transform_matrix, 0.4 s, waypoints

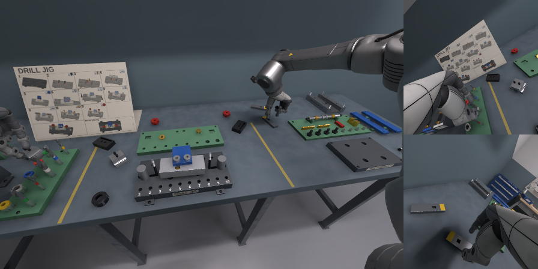R 693 -446 50, -1 0 -100, 21 -98 -1, 24, tips 14 23 134, 16 78 136, 7 47 80, -11 43 71. L 462 379 192, 0 0 -100, -97 -23 0, 6, tips 16 -34 134, 17 -67 135, 7 -47 80, -11 -43 71. Base. Head -9 41. Camera 139 -13 464, 74 -12 -66, -16 -99 0
right matrix: 0.978 0.211 -0.007 0.693 0.211 -0.978 0.005 -0.446 -0.006 -0.006 -1.000 0.050; gripper: 0.024; thumb: 0.014 0.023 0.134; index: 0.016 0.078 0.136; middle: 0.007 0.047 0.080; ring: -0.011 0.043 0.071
left matrix: 0.228 -0.974 0.003 0.462 -0.974 -0.228 0.000 0.379 0.000 -0.003 -1.000 0.192; gripper: 0.006; thumb: 0.016 -0.034 0.134; index: 0.017 -0.067 0.135; middle: 0.007 -0.047 0.080; ring: -0.011 -0.043 0.071
base: 0.000 0.000 0.000
head: -0.157 0.716

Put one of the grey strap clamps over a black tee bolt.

right matrix: 0.980 0.198 0.001 0.694 0.198 -0.980 -0.006 -0.445 0.000 0.006 -1.000 0.015; middle: 0.006 0.047 0.080
left matrix: 0.228 -0.974 0.003 0.462 -0.974 -0.228 -0.001 0.380 0.001 -0.003 -1.000 0.192; index: 0.016 -0.067 0.135
head: -0.154 0.715
